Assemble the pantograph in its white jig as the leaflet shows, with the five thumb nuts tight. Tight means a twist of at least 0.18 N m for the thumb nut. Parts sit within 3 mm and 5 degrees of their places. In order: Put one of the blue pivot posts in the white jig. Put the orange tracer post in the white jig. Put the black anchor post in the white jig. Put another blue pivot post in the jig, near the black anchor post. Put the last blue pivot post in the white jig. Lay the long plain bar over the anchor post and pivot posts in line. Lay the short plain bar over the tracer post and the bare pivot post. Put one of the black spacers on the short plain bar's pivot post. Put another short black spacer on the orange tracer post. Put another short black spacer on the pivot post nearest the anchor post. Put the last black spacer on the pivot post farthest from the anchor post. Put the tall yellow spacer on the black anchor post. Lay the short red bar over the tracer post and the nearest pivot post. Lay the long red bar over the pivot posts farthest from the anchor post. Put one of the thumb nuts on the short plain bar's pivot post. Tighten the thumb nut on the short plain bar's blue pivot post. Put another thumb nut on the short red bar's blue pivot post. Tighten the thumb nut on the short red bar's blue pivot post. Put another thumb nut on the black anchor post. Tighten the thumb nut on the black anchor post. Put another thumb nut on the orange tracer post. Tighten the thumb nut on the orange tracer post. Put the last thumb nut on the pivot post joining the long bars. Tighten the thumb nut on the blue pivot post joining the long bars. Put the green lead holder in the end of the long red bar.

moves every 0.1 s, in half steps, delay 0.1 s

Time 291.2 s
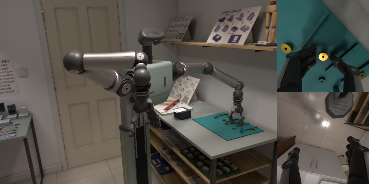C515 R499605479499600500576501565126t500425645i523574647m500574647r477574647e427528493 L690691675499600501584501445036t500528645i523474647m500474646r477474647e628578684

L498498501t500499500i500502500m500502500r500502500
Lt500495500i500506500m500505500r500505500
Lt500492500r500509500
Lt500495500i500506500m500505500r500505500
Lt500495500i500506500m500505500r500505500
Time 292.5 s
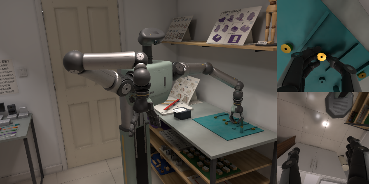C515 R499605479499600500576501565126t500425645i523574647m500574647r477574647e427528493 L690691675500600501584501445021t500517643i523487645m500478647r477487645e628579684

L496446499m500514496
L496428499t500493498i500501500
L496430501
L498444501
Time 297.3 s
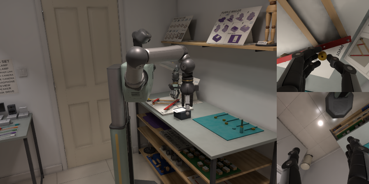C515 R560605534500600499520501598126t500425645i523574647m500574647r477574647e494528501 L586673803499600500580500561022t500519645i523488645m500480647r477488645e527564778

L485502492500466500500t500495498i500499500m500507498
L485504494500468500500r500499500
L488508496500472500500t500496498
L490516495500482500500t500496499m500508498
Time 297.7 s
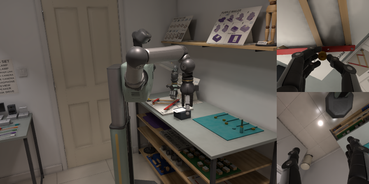C515 R560605534500600499520501598126t500425645i523574647m500574647r477574647e494528501 L583674802499600501559499580022t500519645i523487645m500480647r477488645e524562778

L492518496500490500500t500495498m500509497
Lt500493498i500501500m500510497r500501500
L497500499
hold
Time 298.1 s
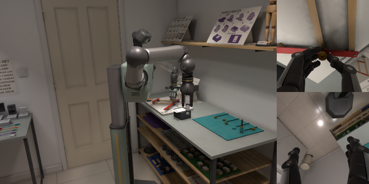C515 R560605534500600499520501598126t500425645i523574647m500574647r477574647e494528501 L583677802499600501554499584022t500519645i523488645m500480647r477488645e525563778

Li500501500
Lt500494498m500508498
L498500494
Lt500495499i500499500
L499502496r500499501
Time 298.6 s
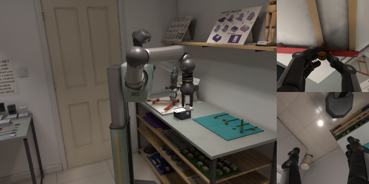C515 R560605534500600499520501598126t500425645i523574647m500574647r477574647e494528501 L583677801499600501554499584022t500519645i523488645m500479647r477488645e525563778

L497502499t500496499m500508498
L497504499
L497506499t500497499m500507498
L499506498i500499501r500499500
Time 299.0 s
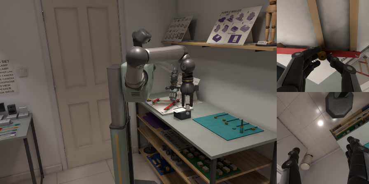C515 R560605534500600499520501598126t500425645i523574647m500574647r477574647e494528501 L583679801499600501554499584022t500519645i523488645m500479647r477487646e525564778

L499504498t500498499m500506498
hold
hold
L497498497499540498500t500496499m500506499
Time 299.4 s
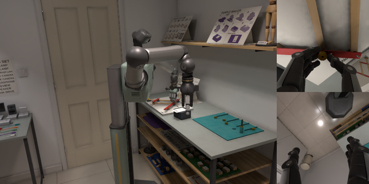C515 R560605534500600499520501598126t500425645i523574647m500574647r477574647e494528501 L583679801499600501554499584022t500520645i523486646m500480647r477486646e526564778

L497498497499578498500t500495498m500507498
L497498499500592500500t500494498i500501499r500501499
L499498498500594500500
L497498497500592500500t500495499r500501500e498502501
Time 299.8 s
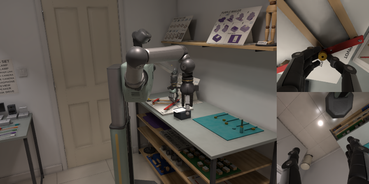C515 R560605534500600499520501598126t500425645i523574647m500574647r477574647e494528501 L583680801500600501593500536020t500519645i523487646m500481647r477487645e526563778

L497498497500592500500
L497498497500594500500t500494498m500507498
L496498499500594500500t500495498
L496498499500594500500m500506499
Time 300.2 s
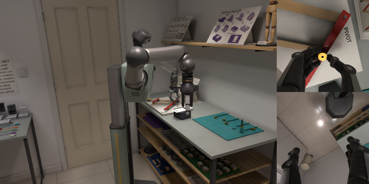C515 R560605534500600499520501598126t500425645i523574647m500574647r477574647e494528501 L582680801499600500595501468020t500519645i523488645m500481647r477487646e527562778

L496498499500594500500t500496499
L496498499499594498500
L497498499499586498500t500498499m500505498
L497498499500554500500t500499500m500502500
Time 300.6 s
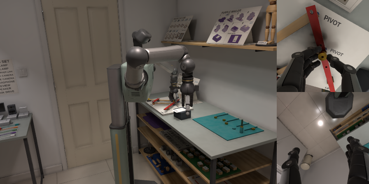C515 R560605534500600499520501598126t500425645i523574647m500574647r477574647e494528501 L582680801499600500553501415020t500519645i523488645m500481647r477487646e528561778

L497498499500520500500t500500499m500499500
Lt500501500i500499500r500499500
Li500498500m500499500r500498500
Lt500501500m500499500
Lt500503500i500496500m500497500r500496500
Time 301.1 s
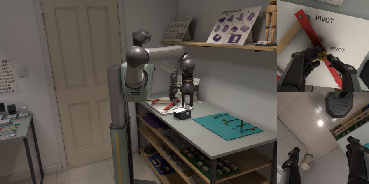C515 R560605534500600499520501598126t500425645i523574647m500574647r477574647e494528501 L582680801499600500545501411023t500520645i523487645m500479647r477486646e528561778

Lt500507500i500492501m500494500r500491501
Lt500506500i500492501m500496500
Lt500503500i500493501m500499499r500493500
Lt500501500
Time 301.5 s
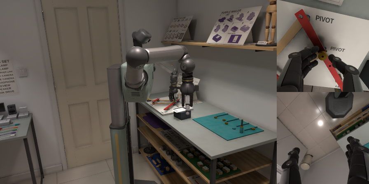C515 R560605534500600499520501598126t500425645i523574647m500574647r477574647e494528501 L582680801499600500545501411033t500526645i523479646m500475647r477478647e528561778

Lr500498500
hold
Li500499500
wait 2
L497498499500456500500
L497498499500412500500
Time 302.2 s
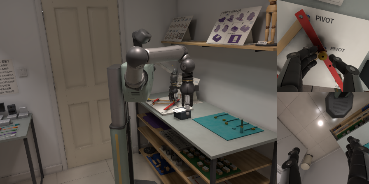C515 R560605534500600499520501598126t500425645i523574647m500574647r477574647e494528501 L582680801499600500555501417032t500526645i523476647m500476646r477476647e528561778

L500498500502396499500
L500498500502398499500
L497498499500396500500e492510503
L498498501500394500500
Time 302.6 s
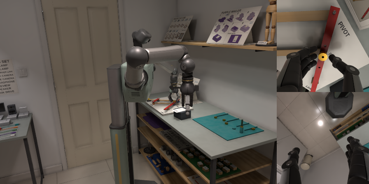C515 R560605534500600499520501598126t500425645i523574647m500574647r477574647e494528501 L582680801499600501598501480032t500526645i523476647m500476646r477476647e526562778

L500498500500396500500
L497498499500398500500
L497498499500398500500
L497498499500394500500
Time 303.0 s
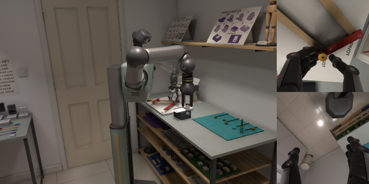C515 R560605534500600499520501598126t500425645i523574647m500574647r477574647e494528501 L582680801500600501589500546032t500526645i523476647m500476646r477476647e526563778

L497498499500394500500
L499496498500396500500
L497498499500396500500
L497498499500398500500
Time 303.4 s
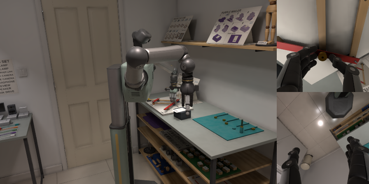C515 R560605534500600499520501598126t500425645i523574647m500574647r477574647e494528501 L582680801500600501521499598032t500526645i523476647m500476646r477476647e525564778

L497498499500396500500e494510502
L497498499500396500500
L497498499500396500500
L496498499500396500500
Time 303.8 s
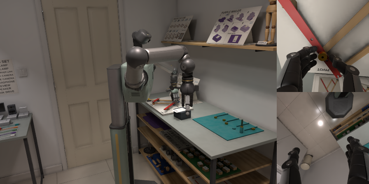C515 R560605534500600499520501598126t500425645i523574647m500574647r477574647e494528501 L582680801499600501446499584032t500526645i523476647m500476646r477476647e525565778

L497498499500396500500
L497496499500396500500
L497496497500394500500
L499498498500396500500
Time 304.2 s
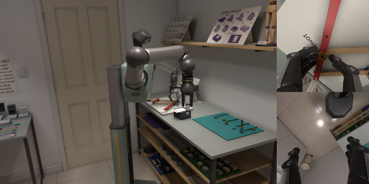C515 R560605534500600499520501598126t500425645i523574647m500574647r477574647e494528501 L582680801499600501402499522032t500526645i523476647m500476646r477476647e524566779

L499498498500396500500
L499498498500396500500
L497498499500394500500
L497498499500394500500t500498500i500502500m500501500r500502500e493510504
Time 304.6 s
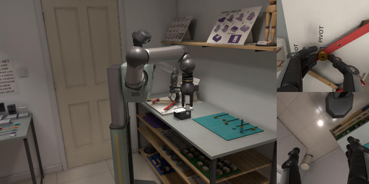C515 R560605534500600499520501598126t500425645i523574647m500574647r477574647e494528501 L582680801499600501415499447032t500526645i523476647m500476646r477476647e524567779

L497498499500396500500t500495500i500505500m500505500r500505500
L501496497502404499500
L497498499500440500500t500495500i500505500m500505500r500505500
L499498498500478500500t500495500i500504500m500505500r500505500
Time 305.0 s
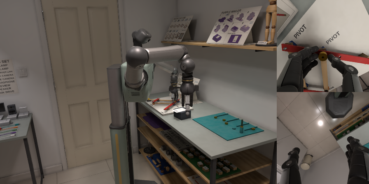C515 R560605534500600499520501598126t500425645i523574647m500574647r477574647e494528501 L582680801499600501464500407024t500522645i523481647m500480646r477481647e524568779

L497498499500496500500t500496499i500502500m500502500r500502500
Lt500492497i500503499m500504499r500503499
L497498499500508500500t500488495i500505498m500506498r500505498
L497498499500544500500r500504498
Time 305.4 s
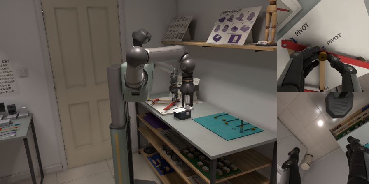C515 R560605534500600499520501598126t500425645i523574647m500574647r477574647e494528501 L582680801499600501466500406021t500519645i523483646m500481647r477484646e524568779

L497498499499582498500i500505499m500509497r500505499
L497496499499602498500t500491497m500511496
L497496499502604499500
L498498501502604499500t500492498
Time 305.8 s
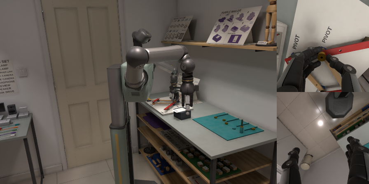C515 R560605534500600499520501598126t500425645i523574647m500574647r477574647e494528501 L582680801499600500418500442019t500516644i523489645m500479647r477489645e524567779

L498498501500606500500t500493498m500511497
L497498499500606500500t500494498i500499500m500509498r500499500
L497498499500604500500t500495498
L498498501500606500500t500496499i500498501m500508498r500498501
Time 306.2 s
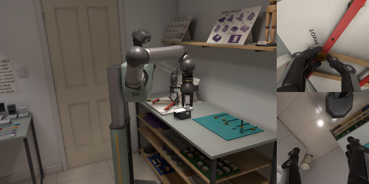C515 R560605534500600499520501598126t500425645i523574647m500574647r477574647e494528501 L582680801500600501401499517020t500516644i523489645m500479647r477489645e524566779

L498498501500606500500t500497500i500498501r500498501e502502499
L497498499500606500500t500498500
L499498498500606500500i500498500m500507498r500498500
L499498498500606500500t500498499
